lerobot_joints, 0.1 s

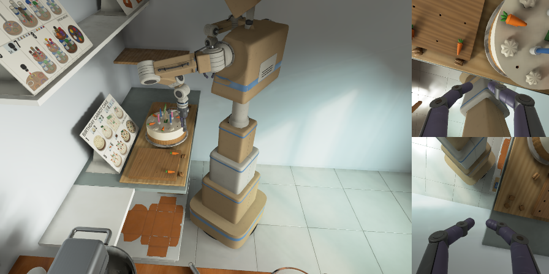R joints 87 23 -95 104 -84 -5 127, 358 -176 1111, 1 1 -100, 72 69 1, 19, tips 0 -18 146, 0 17 146. L joints 80 46 -125 131 -59 -32 -50, 207 290 1005, 0 0 -100, 79 -62 0, 26, tips 0 22 146, 0 -21 147. Torso joints 743. Base. Camera -593 1195 1893, 45 -64 -62, -80 -59 3
{"right_j1.pos": 87.1, "right_j2.pos": 23.3, "right_j3.pos": -95.3, "right_j4.pos": 103.8, "right_j5.pos": -84.0, "right_j6.pos": -4.6, "right_j7.pos": 126.6, "right_grip.pos": 15, "right_thumb_x.pos": 0.0, "right_thumb_y.pos": -18.3, "right_thumb_z.pos": 146.2, "right_index_x.pos": 0.0, "right_index_y.pos": 17.3, "right_index_z.pos": 146.5, "left_j1.pos": 79.6, "left_j2.pos": 45.7, "left_j3.pos": -125.0, "left_j4.pos": 130.8, "left_j5.pos": -59.5, "left_j6.pos": -32.5, "left_j7.pos": -49.8, "left_grip.pos": 21, "left_thumb_x.pos": 0.0, "left_thumb_y.pos": 21.6, "left_thumb_z.pos": 146.1, "left_index_x.pos": 0.0, "left_index_y.pos": -21.0, "left_index_z.pos": 146.5, "t1.pos": 742.6, "forward.pos": 0.0, "left.pos": 0.0, "turn_left.pos": 0.0}

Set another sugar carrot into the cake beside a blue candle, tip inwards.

{"right_j1.pos": 87.0, "right_j2.pos": 23.2, "right_j3.pos": -95.3, "right_j4.pos": 103.7, "right_j5.pos": -84.0, "right_j6.pos": -4.6, "right_j7.pos": 126.6, "right_grip.pos": 15, "right_thumb_x.pos": 0.0, "right_thumb_y.pos": -18.4, "right_thumb_z.pos": 146.1, "right_index_x.pos": 0.0, "right_index_y.pos": 17.3, "right_index_z.pos": 146.4, "left_j1.pos": 70.2, "left_j2.pos": 61.1, "left_j3.pos": -124.2, "left_j4.pos": 129.7, "left_j5.pos": -50.9, "left_j6.pos": -38.3, "left_j7.pos": -75.6, "left_grip.pos": 21, "left_thumb_x.pos": 0.0, "left_thumb_y.pos": 21.7, "left_thumb_z.pos": 146.1, "left_index_x.pos": 0.0, "left_index_y.pos": -20.7, "left_index_z.pos": 147.0, "t1.pos": 742.7, "forward.pos": -0.1, "left.pos": 0.0, "turn_left.pos": 0.0}
